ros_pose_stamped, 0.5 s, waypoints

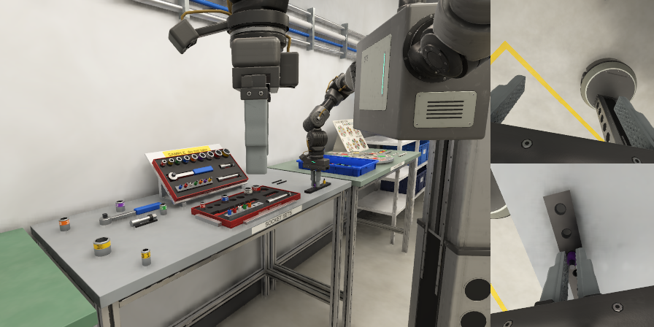R 198 -513 908, 0 0 -100, 79 -61 0, 11. L 411 469 1202, 0 0 -100, 0 -100 0, 110. Base. Camera 395 821 1255, 9 -98 -18, -100 -9 -2
right_pose: {position: {x: 0.1977, y: -0.5132, z: 0.9083}, orientation: {x: 0.897, y: 0.443, z: 0.001, w: 0.002}}
right_gripper: {position: 0.0111}
left_pose: {position: {x: 0.4114, y: 0.4692, z: 1.2019}, orientation: {x: -1.000, y: 0.000, z: 0.000, w: 0.000}}
left_gripper: {position: 0.1100}
base: {forward: 0.0000, left: 0.0000, turn_left: 0.000}

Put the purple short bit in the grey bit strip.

right_pose: {position: {x: 0.1978, y: -0.5127, z: 0.9213}, orientation: {x: 0.896, y: 0.443, z: 0.002, w: 0.002}}
right_gripper: {position: 0.0000}
left_pose: {position: {x: 0.4113, y: 0.4695, z: 1.2018}, orientation: {x: -1.000, y: 0.000, z: 0.001, w: 0.000}}
base: {forward: 0.0001, left: 0.0000, turn_left: 0.000}
